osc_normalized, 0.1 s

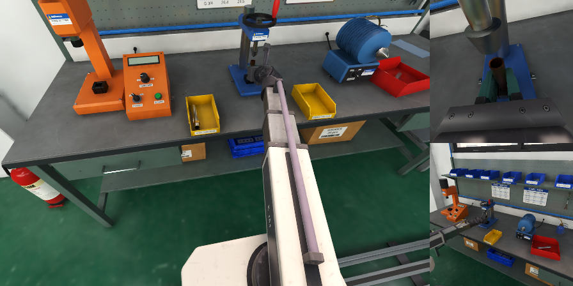R 819 -161 86, 94 3 -33, 4 -100 0, 21. Base. Camera 31 156 553, 64 -11 -76, -18 -98 0

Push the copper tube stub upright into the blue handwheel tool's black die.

[0.000, 0.000, -0.007, 0.000, 0.000, 0.000, 1.00, 0.000, 0.000, 0.000]
